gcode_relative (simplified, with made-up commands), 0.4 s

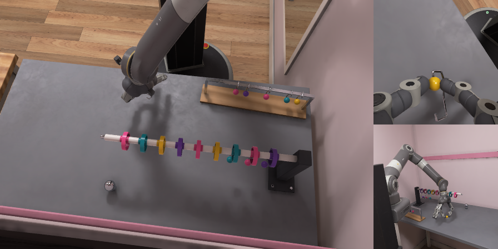R 422 -267 882, -29 -14 -95, -56 82 6, 14, tips 0 -21 175, 30 106 171, 0 16 177, -30 106 170. Base. Camera 957 -191 1784, -37 7 -92, 20 98 0

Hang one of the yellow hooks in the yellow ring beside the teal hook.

G91 G1 X13.6 Y13.2 Z70.6 A9.6 B-16.8 C-8.8 S0.0
M100 (index) 0.0 -4.8 2.8
M100 (ring) 0.0 -6.3 3.5
